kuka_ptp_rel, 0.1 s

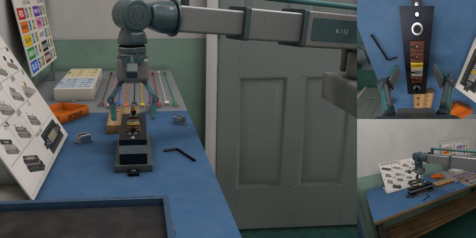R joints -23 95 155 155 0 -95 111, 758 298 943, 0 0 -100, 100 4 0, 76. Torso joints 609. Base. Camera 743 1370 1217, -8 -96 -25, -100 8 0

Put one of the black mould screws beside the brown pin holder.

PTP_REL {A1 1.06, A2 0.38, A3 -2.7, A4 -2.7, A5 0.06, A6 -0.25, A7 -11.67}
GRIP(35.8)
